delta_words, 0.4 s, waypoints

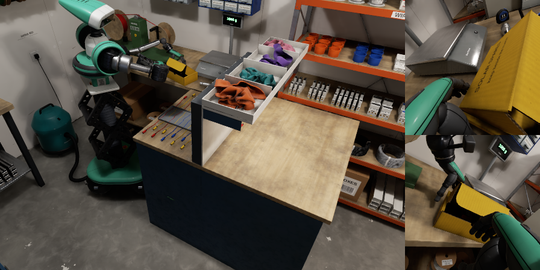R -300 1027 2003, 19 95 24, 83 -29 48, 55, tips 15 12 124, 21 81 125, 4 82 125, -13 82 121, -27 85 109. L -195 1063 2192, 1 97 -25, -100 0 -3, 96, tips 15 13 123, 21 -106 124, 4 -106 126, -13 -106 122, -28 -103 103. Base. Camera 1982, 1 63 78, 100 -1 0

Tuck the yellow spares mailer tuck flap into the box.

R right 27 up 64 away 28 tipaway 4 ccw 8 tipright 13 open 1t500500500i500500500m500500500r500500500l500499500 L left 1t500500501i500501500m500500500r500500500l500499499 B500500500
